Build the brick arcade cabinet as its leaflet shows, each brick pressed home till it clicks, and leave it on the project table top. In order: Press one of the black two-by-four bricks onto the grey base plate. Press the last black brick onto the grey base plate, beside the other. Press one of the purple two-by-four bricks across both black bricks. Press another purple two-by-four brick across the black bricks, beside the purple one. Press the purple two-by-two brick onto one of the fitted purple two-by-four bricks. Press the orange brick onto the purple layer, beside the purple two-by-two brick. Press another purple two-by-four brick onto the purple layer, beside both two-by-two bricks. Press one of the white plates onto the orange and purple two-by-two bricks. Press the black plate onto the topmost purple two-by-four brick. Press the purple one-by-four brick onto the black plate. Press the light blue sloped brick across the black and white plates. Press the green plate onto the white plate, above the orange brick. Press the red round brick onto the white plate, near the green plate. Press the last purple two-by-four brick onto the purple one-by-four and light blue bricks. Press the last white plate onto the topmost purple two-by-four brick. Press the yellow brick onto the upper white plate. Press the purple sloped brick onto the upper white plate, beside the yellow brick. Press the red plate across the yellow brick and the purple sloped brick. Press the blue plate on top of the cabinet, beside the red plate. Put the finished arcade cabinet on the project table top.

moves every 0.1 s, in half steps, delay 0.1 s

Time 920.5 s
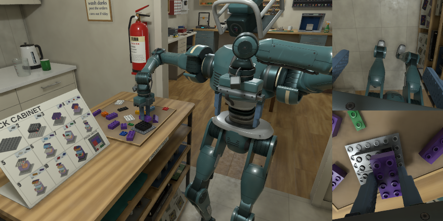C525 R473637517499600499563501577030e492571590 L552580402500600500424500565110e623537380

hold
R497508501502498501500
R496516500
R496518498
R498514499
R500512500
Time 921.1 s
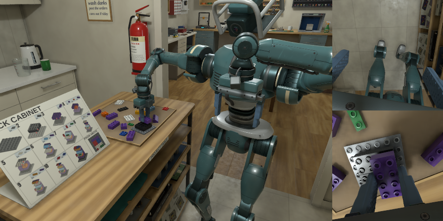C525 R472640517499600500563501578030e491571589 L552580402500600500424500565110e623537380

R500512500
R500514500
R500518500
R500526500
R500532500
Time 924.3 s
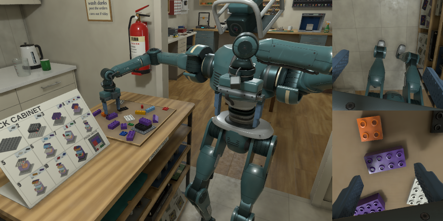C525 R422640547500600500565500576076e485570584 L552580402500600500424500565110e623537380

hold
hold
hold
hold
R500512500
R502524501500498500500
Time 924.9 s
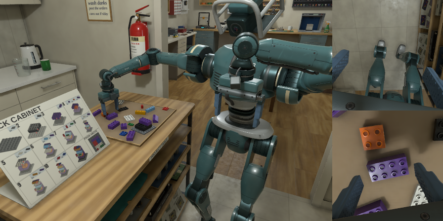C525 R421641548500600500565500576076e485570583 L552580402500600500424500565110e623537380

R502530501
R500530500
R500524500
R500516500
hold
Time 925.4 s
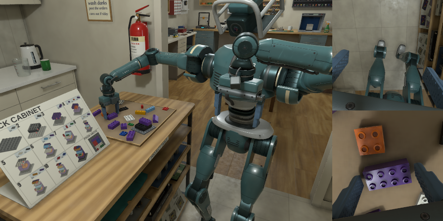C525 R421648548500600500565500576076e483570582 L552580402500600500424500565110e623537380

hold
hold
R500500500500500500460
R500500500500500500460
R500500500500500500460
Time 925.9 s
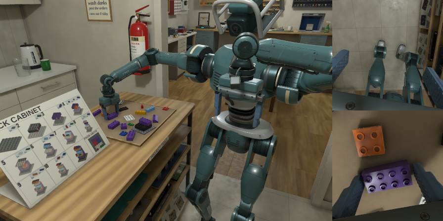C525 R421648548500600500565500576064e483570582 L552580402500600500424500565110e623537380

R500500500500500500460
R500500500500500500490
R500500500500500500490
R500500500500500500490
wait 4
R504486497500498500500
R508474493500492500500
R519470485500480500500
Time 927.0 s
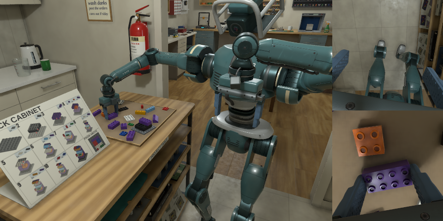C525 R421647547500600500564500577062e484570583 L552580402500600500424500565110e623537380

R528474476500468500500e516508513
R535480470500462500500
R538484470498462499500
R540486469498462499500
R540488469500460500500
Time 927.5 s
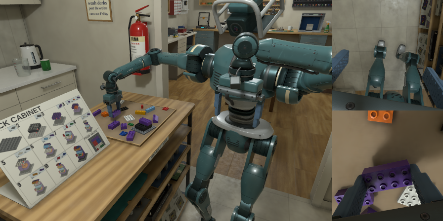C525 R429641541499600499539501592062e488571586 L552580402500600500424500565110e623537380

R540490469500460500500
R540490469501462498500
R541490467501462498500
R539490466500462500500
R540490469498462499500e504504502
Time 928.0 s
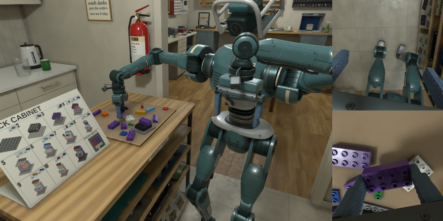C525 R440638532499600500504500600062e490570587 L552580402500600500424500565110e623537380

R540490469498462499500e504506502
R540490469500462500500e502506501
R538490468500460500500
R538490468501460498500
R540490469501462498500
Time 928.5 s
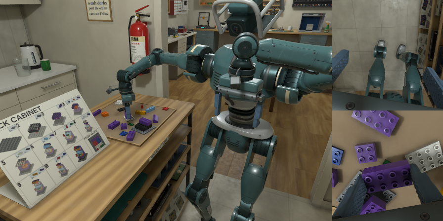C525 R450635524499600500469500595062e490571587 L552580402500600500424500565110e623537380

R540492469500462500500
R540490469498462499500
R539490466498460499500
R540494469500462500500
R539498470500464500500
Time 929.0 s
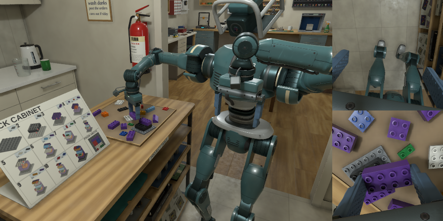C525 R461633516499600499438500579062e487570586 L552580402500600500424500565110e623537380

R534502472500468500500
R523506480500474500500
R512508490499484497500
R504506496499492497500
R503504499500498500500
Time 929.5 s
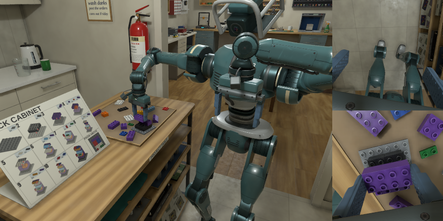C525 R467634511500600499422500563062e485569583 L552580402500600500424500565110e623537380

hold
R499500502
R499502502
R499514502
R500526500
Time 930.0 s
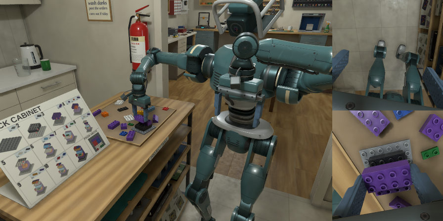C525 R467635511499600500422500563062e485569583 L552580402500600500424500565110e623537380

R500530500
R500526500
R500518500
R500512500
R500514500
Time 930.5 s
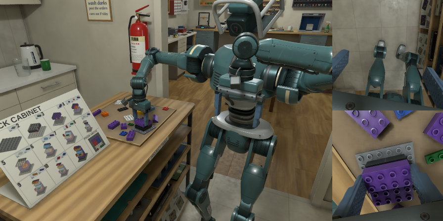C525 R467641511499600500422500563062e484569582 L552580402500600500424500565110e623537380

R500518500
R500526500
R500532500498500499500
R500528500
hold
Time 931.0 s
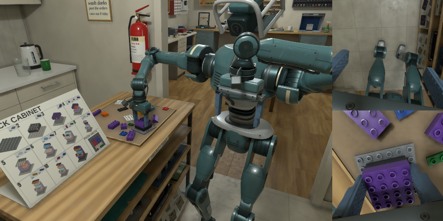C525 R467642511498600499422499563062e483569582 L552580402499600500424500565110e623537380

hold
R500516500
R500506500501500498511
R500502500
hold
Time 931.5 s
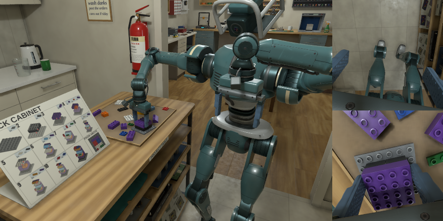C525 R467643511499600500422499563073e483569582 L552580402500600500424500565110e623538380

R500498500498500499500
R500496500
R498478499e508504506
R496456498500502500500e509508509
R490444502500514500500
